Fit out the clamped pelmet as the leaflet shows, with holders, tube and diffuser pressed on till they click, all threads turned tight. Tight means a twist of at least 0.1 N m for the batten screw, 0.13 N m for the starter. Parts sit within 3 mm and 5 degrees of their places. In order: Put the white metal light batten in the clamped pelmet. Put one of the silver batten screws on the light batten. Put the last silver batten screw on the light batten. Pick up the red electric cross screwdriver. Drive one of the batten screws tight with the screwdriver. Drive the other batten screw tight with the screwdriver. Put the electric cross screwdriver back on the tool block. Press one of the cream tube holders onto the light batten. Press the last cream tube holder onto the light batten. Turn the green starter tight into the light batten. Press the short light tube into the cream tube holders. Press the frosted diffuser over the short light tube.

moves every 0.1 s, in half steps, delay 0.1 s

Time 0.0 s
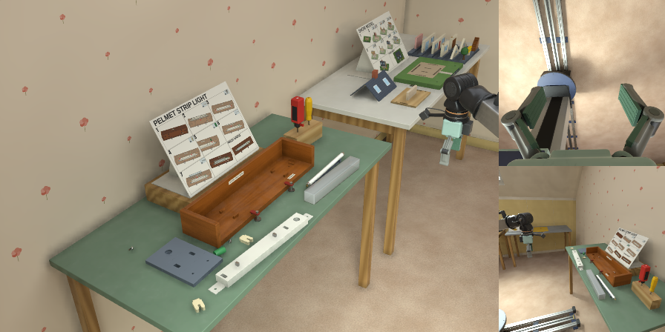C530 R642706605500600500558500581096e652655583

hold
B503500500
B509500500
B519500500
B528500500
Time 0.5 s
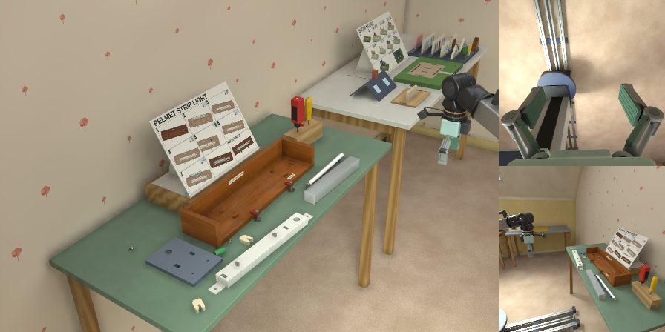C530 R639706607500600500558500581096e649655585

B537500500
B544499500
B551499499
B557500499
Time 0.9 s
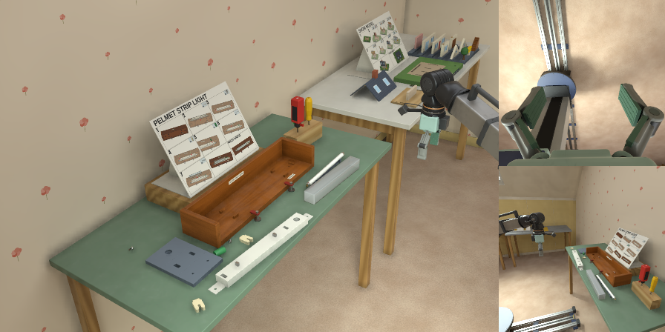C530 R624706618500600500558500581096e634655596

B562500500
B565500500
B567499500
B568499499
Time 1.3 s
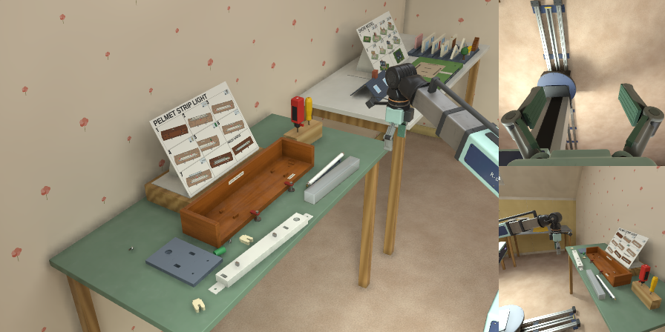C530 R601706635500600500558500581096e611655613

B567500499
B565500500
B562500500
B558500500
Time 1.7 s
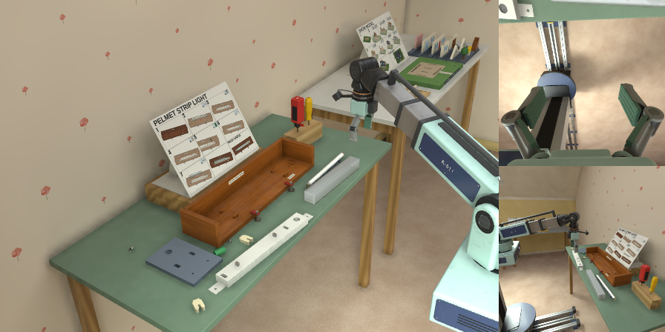C530 R577706652500600500558500581096e587655630

B553499500
B547499500
B539500499
B531500499
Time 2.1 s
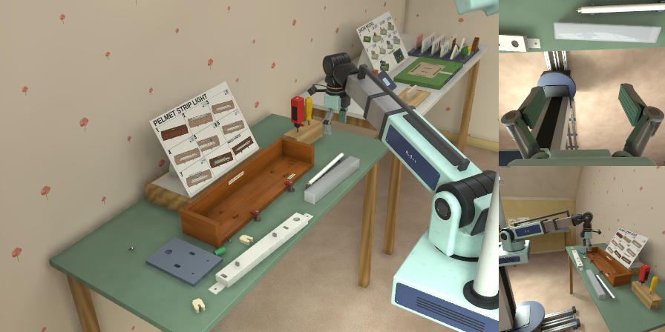C530 R560706665500600500559500581096e570655643

B522500500
B513500500
hold
hold
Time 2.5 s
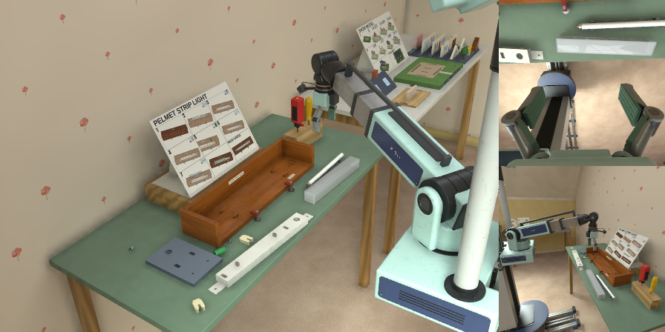C530 R555706669500600500559500581096e565655647

hold
hold
hold
hold
R482514474500496500500
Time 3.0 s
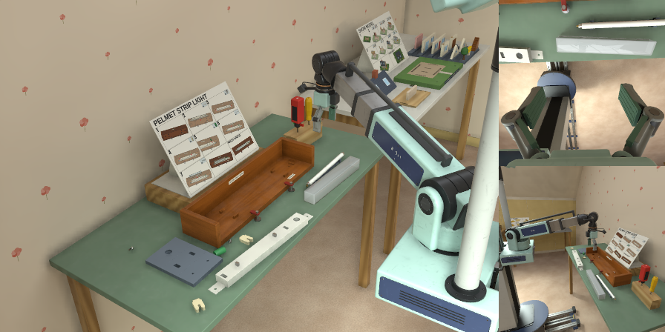C530 R555706669500600500559500581096e565655646

R461530446500488500476
R442548415500474500500
R430556399500462500500
R425560392500450500500
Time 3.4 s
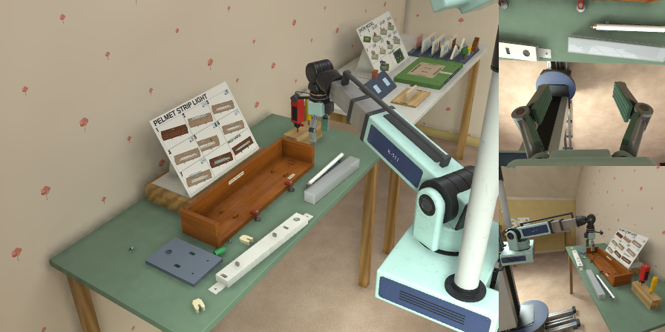C530 R546713656500600500547500588072e558662635

R422560388500442500500
R421560387499434502500
R421562387499430502500
R422562388499426502500
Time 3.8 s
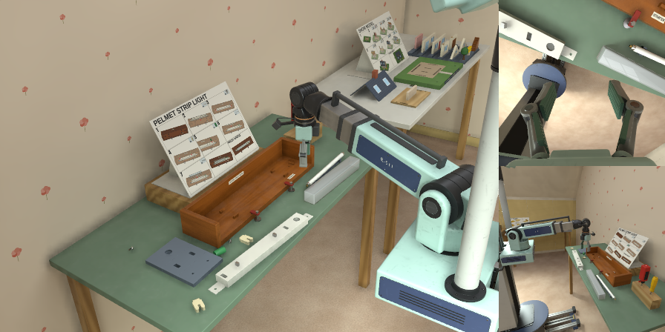C530 R532725636500600500509500600072e547671616

R422562388500426500500
R422562388499426502500
R421562387499428502500
R422562388499430502500
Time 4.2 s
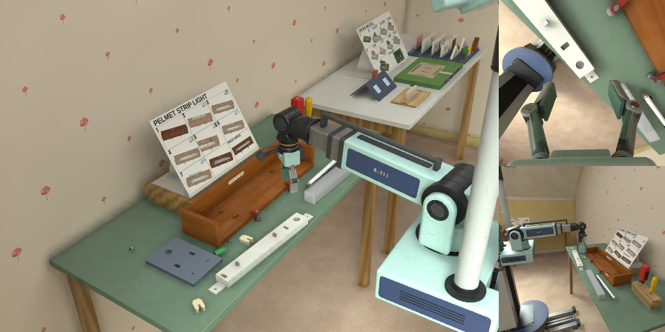C530 R518736615500600500464500593072e537681599

R423560391499436502500
R427558396498444499500
R433556406498454499500
R445554426499466502500
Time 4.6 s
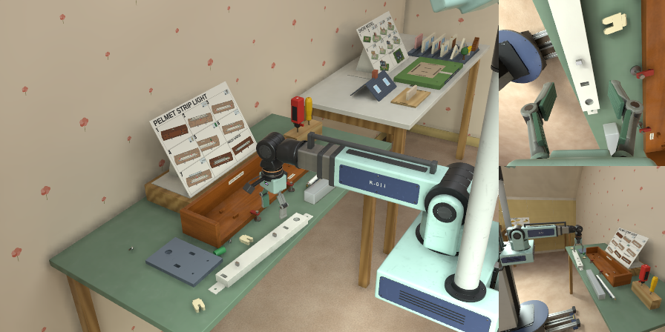C530 R505747596501600500433500574072e526690583

R461550446499476502500
R480532470499486502500
R491514488
hold
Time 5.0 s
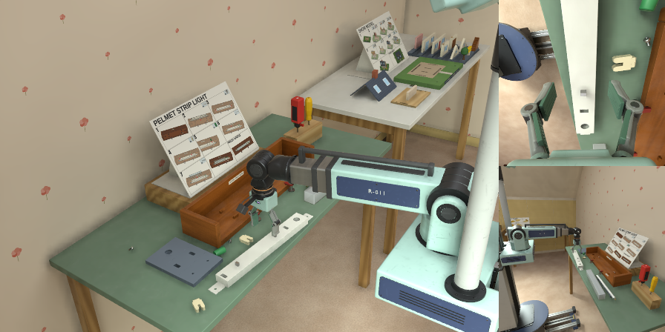C530 R500754589500600500425500566072e522695578

hold
R498528499
R498554499
R497572498
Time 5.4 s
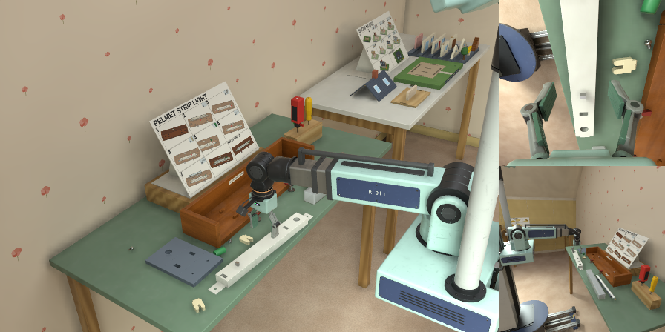C530 R499758589500600500425500566072e521699578

R497572498
R498562499499500502500
R500550500
R500530500
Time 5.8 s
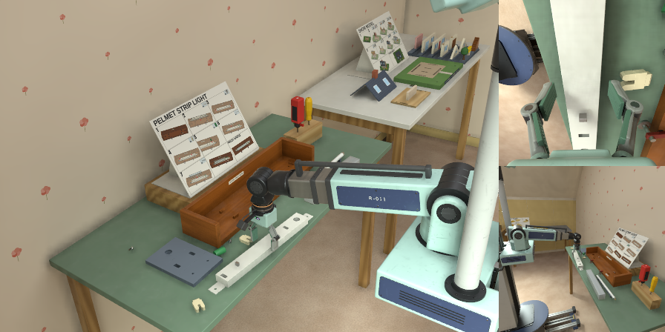C530 R499770589500600500425500566072e521708578

R500512500
hold
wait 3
R500500500500500500460
R500500500500500500460
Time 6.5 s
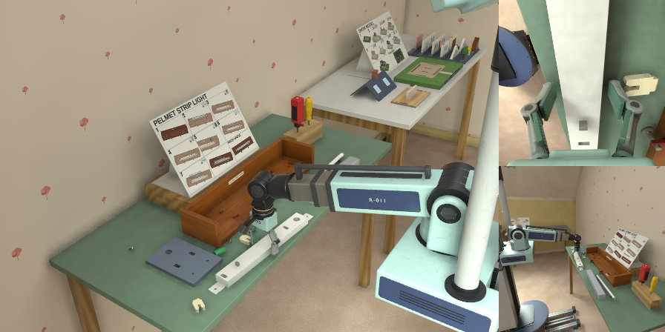C530 R499771589499600500425500566072e521710578

R500500500500500500460
R500500500500500500460
R500500500500500500460
R500500500500500500490
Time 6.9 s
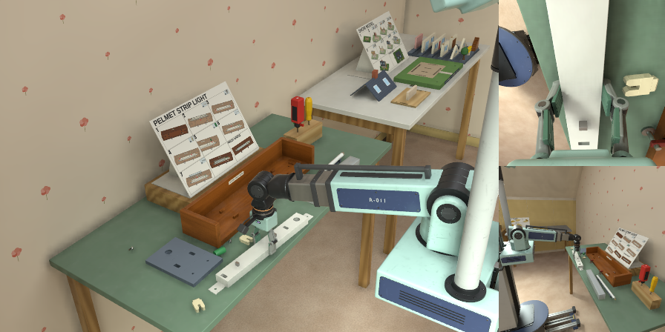C530 R499771589499600500425500566049e521710578

R500500500500500500490
R500500500500500500490
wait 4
R500468500
R499432502
R500392504500498500500
R499374513
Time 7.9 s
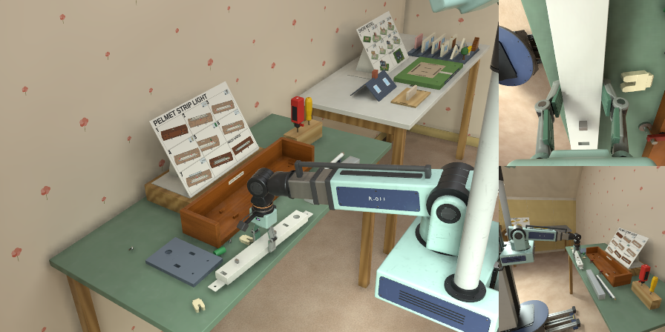C530 R499764589499600500425500566049e521701578

R497376542500496500500
R494392572
R492424605500496500500
R489456627
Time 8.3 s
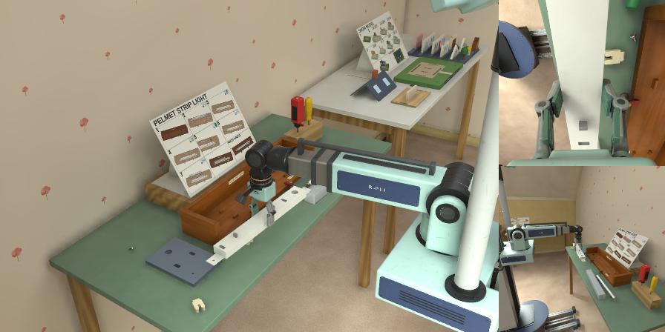C530 R498743597499600499423500564049e520685588

R490482638501496498500
R489496643501496498500
R488500642
R488502642502496501500
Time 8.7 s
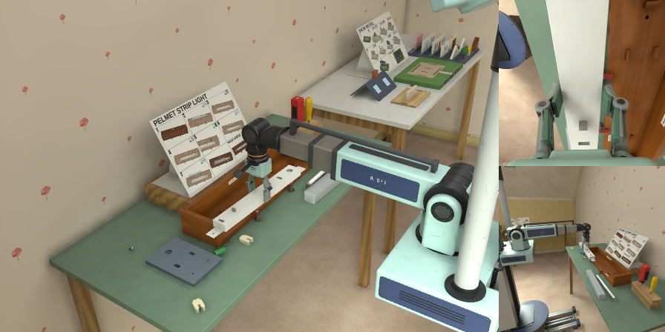C530 R496740622500600499421501562049e516684611

R488504642502496501500
R490508641502496501500
R490520638
R490536629501498498500
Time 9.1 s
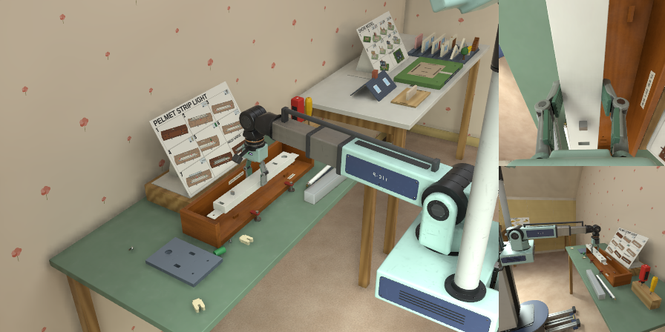C530 R494741648499600499420500560049e512685634

R492560601501498498500
R495580566
R499584531502498501500
R499574511
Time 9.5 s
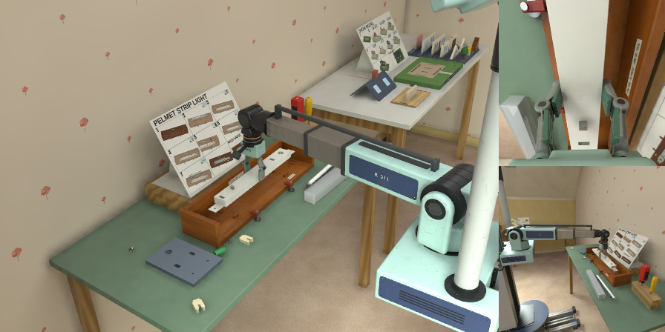C530 R493753665500600499419501559049e509697648

R500544500
R501520498
hold
hold
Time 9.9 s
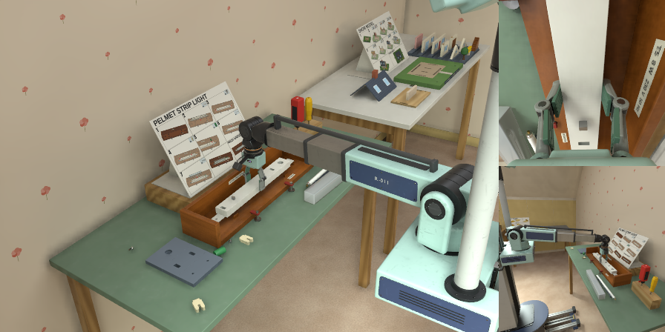C530 R493761666500600500419500558049e510702648

hold
R500502500
R500506500
R500510500
R500512500
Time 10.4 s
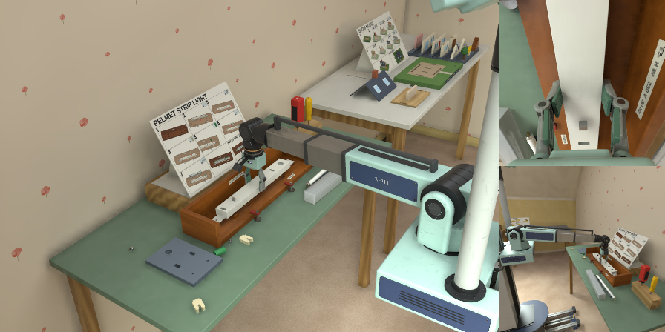C530 R492763666500600500419500559049e510703648

R500514500
R500514500
R500512500
R500508500
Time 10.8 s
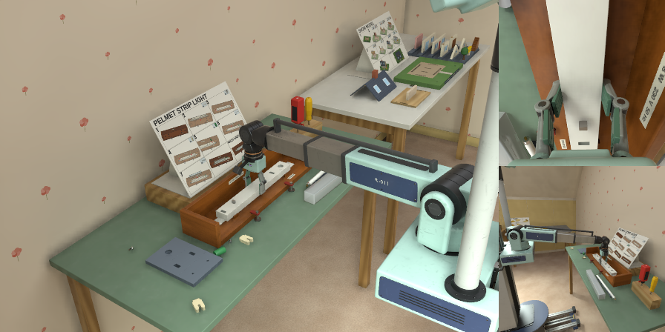C530 R492766666500600500419500559049e509706648

hold
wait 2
R500502500500502500514
hold
hold
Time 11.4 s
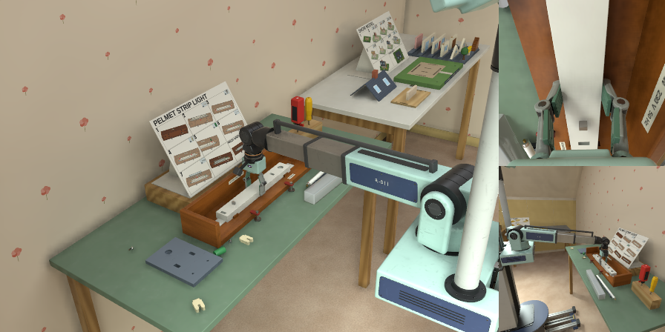C530 R492766666499600500419500559050e509707648

R500500500
hold
hold
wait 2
R500466500
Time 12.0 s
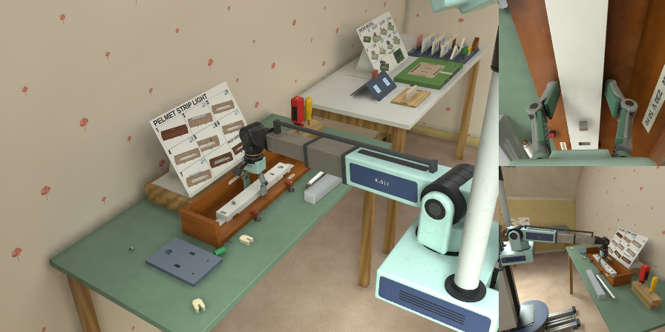C530 R492766666499600500419500559064e509707648

R497430498500502500460
R479398484500506500460
R456394469500510500460
R424414447500512500469
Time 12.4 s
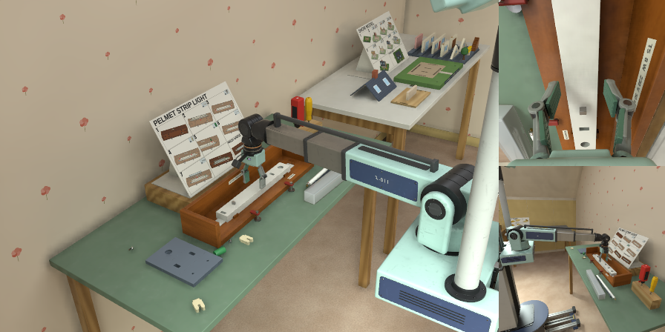C530 R490754664499600500421500561041e507693646

R399442430499514502500
R383470422499516502500
R379486417499518502500
R377494416499518502500
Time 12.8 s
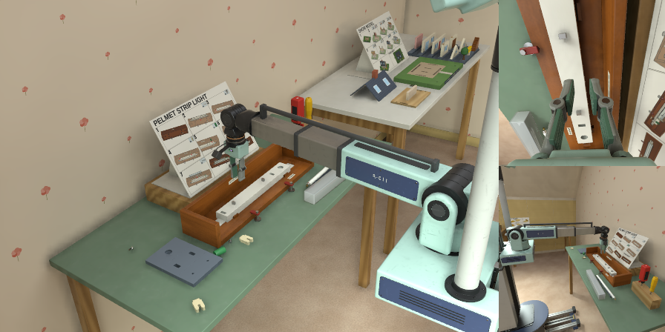C530 R473743652499600500427499568022e490687634

R376496415498520503500
R376498415498520503500
R377498416496520503500
R377496416497520501500
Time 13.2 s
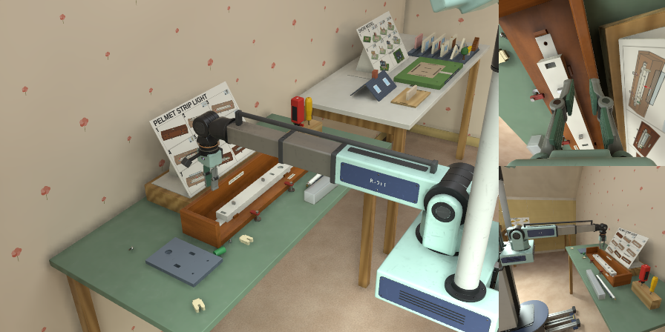C530 R450743637497600499436499577022e470686622

R377496416499520502500
R376496415499520502500
R377496416498520503500
R377496416496520503500
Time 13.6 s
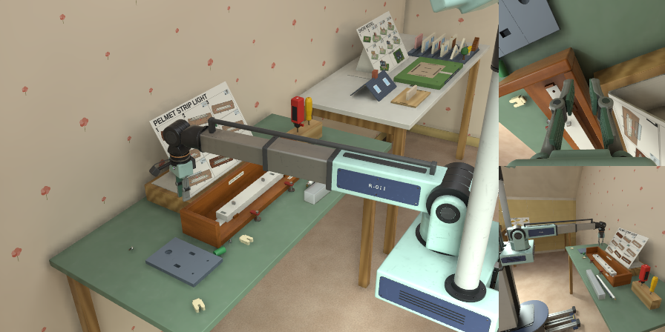C530 R428742621497600499446499584022e449686609

R377498416498518503500
R377508416499518502500
R383520419499516502500
R403548432497514501500
